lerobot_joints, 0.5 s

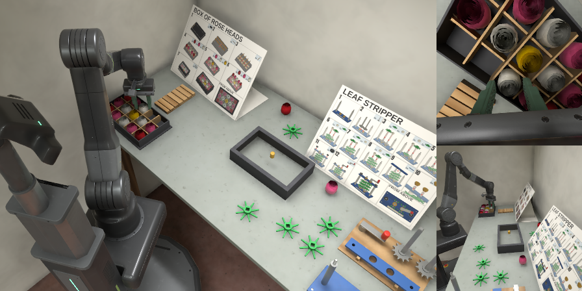R joints -17 30 95 0 56 2, 500 68 53, 0 0 -100, -26 97 0, 42. Torso joints 346. Base. Camera -513 -497 1151, 62 16 -77, 25 -97 0
{"j1.pos": -17.1, "j2.pos": 30.1, "j3.pos": 94.5, "j4.pos": 0.1, "j5.pos": 55.5, "j6.pos": 2.3, "grip.pos": 38, "t1.pos": 345.7, "forward.pos": 0.0, "left.pos": 0.0, "turn_left.pos": 0.0}

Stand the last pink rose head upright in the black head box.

{"j1.pos": -17.0, "j2.pos": 28.6, "j3.pos": 93.6, "j4.pos": 0.1, "j5.pos": 57.9, "j6.pos": 2.1, "grip.pos": 49, "t1.pos": 345.8, "forward.pos": 0.0, "left.pos": 0.0, "turn_left.pos": 0.0}
